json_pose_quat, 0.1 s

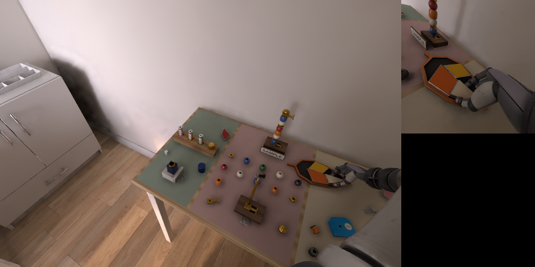R 298 -627 22, 19 39 -90, 82 -57 -7, 17, tips 13 19 104, 13 60 105, 5 38 52, -8 36 47. Base. Head -22 46. Camera 125 -33 654, 65 -26 -72, -37 -93 0
{"arm": {"position": [0.298, -0.627, 0.022], "rotation": [0.131, -0.867, -0.446, -0.179], "gripper": 0.017, "thumb": [0.013, 0.019, 0.104], "index": [0.013, 0.060, 0.105], "middle": [0.005, 0.038, 0.052], "ring": [-0.008, 0.036, 0.047]}, "base": [0.000, 0.000, 0.000], "head": [-0.379, 0.798]}

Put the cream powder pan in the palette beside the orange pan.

{"arm": {"rotation": [0.131, -0.867, -0.447, -0.180], "thumb": [0.013, 0.018, 0.104], "index": [0.013, 0.061, 0.105], "middle": [0.005, 0.038, 0.053]}}
